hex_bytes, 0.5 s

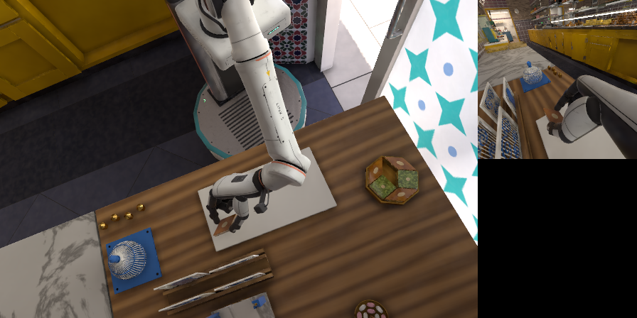R -212 921 126, -28 77 -57, -89 1 45, 16, tips 21 40 177, 21 93 178, 9 62 98, -14 58 87, -31 57 79. Base. Camera 1011, -17 93 33, 98 18 0

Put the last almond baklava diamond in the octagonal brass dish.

72B6556808D6802709FD8800800800800800800800800800800800800800800800800800800
